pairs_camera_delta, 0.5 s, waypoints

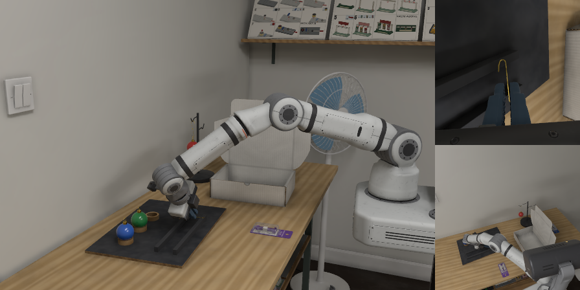R -77 214 1469, 27 54 80, 27 -84 47, 6. Base. Camera 612, 1 -97 -25

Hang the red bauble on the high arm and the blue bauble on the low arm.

position x=+5 y=+10 z=+16 rotation rx=-0.1 ry=+0.4 rz=+0.6 grip=+2
